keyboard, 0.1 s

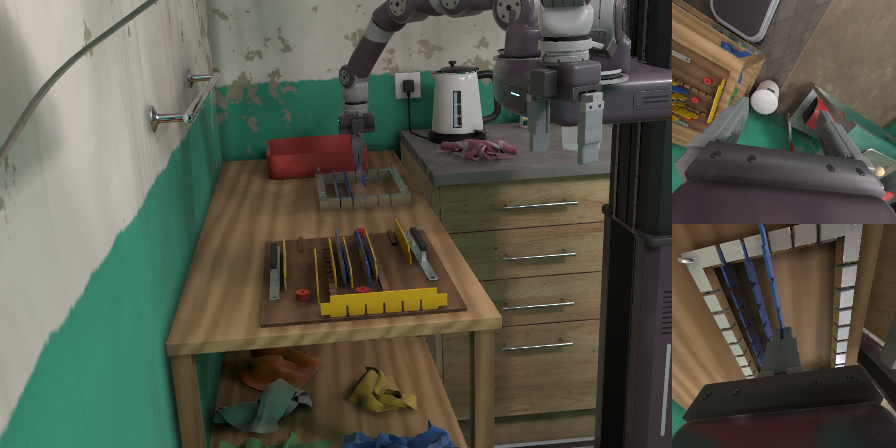R 32 480 2099, 0 100 -1, 100 0 7, 2. L 306 253 1096, 0 100 0, 41 0 -91, 94. Base. Camera 571, -2 30 95, 100 6 0

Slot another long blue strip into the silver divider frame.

R> f1 x2
